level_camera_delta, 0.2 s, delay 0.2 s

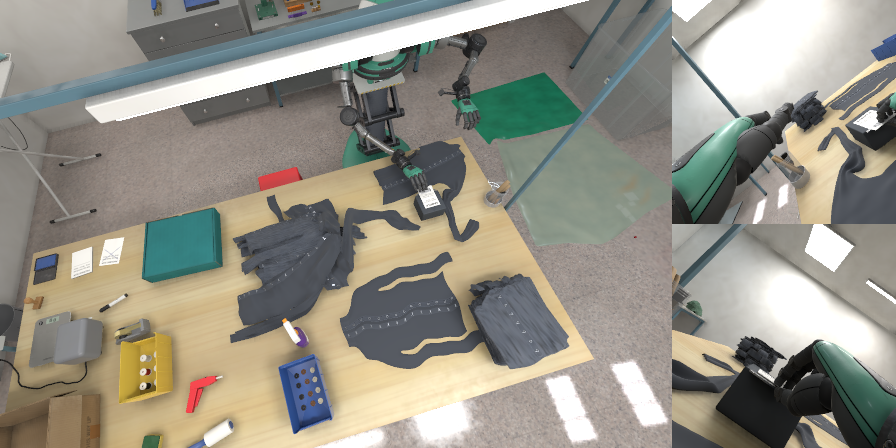R 336 1369 852, 38 56 -74, 26 -83 -49, 0, tips 15 43 124, 21 56 125, 4 56 125, -13 53 122, -27 52 110. L 525 1212 1080, 5 80 -59, -8 59 80, 0, tips 64 -96 80, 23 -80 105, 5 -84 111, -13 -78 105, -31 -68 91. Base. Camera 1450, -7 90 44, 100 8 0

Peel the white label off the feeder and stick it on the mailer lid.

R498494505502500501500t502514494i500491497m500494497r501497499l500501500 L500500499t500500500i500500500m500500500r500500500l500500500 B500500500
